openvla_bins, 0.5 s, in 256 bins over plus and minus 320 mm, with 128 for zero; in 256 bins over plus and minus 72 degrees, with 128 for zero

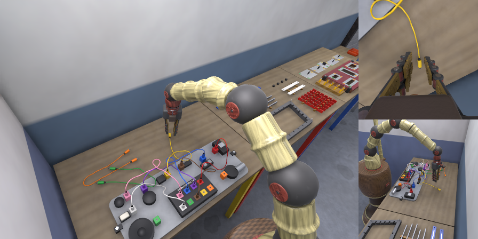R -45 61 1116, -7 66 74, -100 -2 -8, 28. Base. Camera 1755, 6 -71 -70

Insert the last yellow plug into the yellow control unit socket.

128 134 136 128 125 124 53 128 128 128
